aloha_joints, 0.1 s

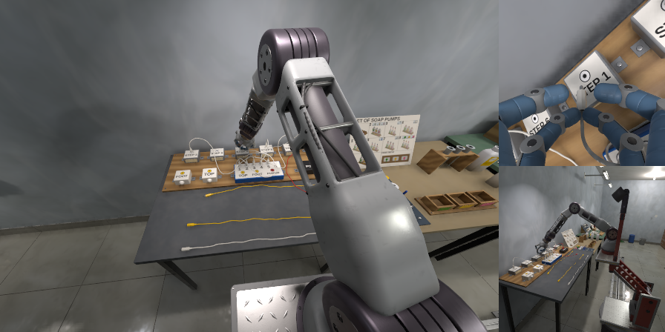R joints -11 55 89 -134 -1 -85, 977 144 122, 57 11 -81, -50 -74 -45, 22, tips 18 -19 131, 18 19 130, -18 8 146, -18 -9 146. Torso joints 517. Base. Head -6 45. Camera 231 182 692, 71 -7 -70, -10 -100 0
[-0.186, 0.962, 1.551, -2.342, -0.010, -1.485, 0.18, 0.018, -0.019, 0.131, 0.018, 0.019, 0.130, -0.018, 0.008, 0.146, -0.018, -0.009, 0.146, 0.517, 0.000, 0.000, 0.000, -0.100, 0.780]

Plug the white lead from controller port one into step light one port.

[-0.168, 0.963, 1.531, -2.493, -0.085, -1.229, 0.18, 0.018, -0.019, 0.131, 0.018, 0.020, 0.131, -0.018, -0.006, 0.139, -0.018, 0.004, 0.140, 0.517, 0.000, 0.000, 0.000, -0.101, 0.780]
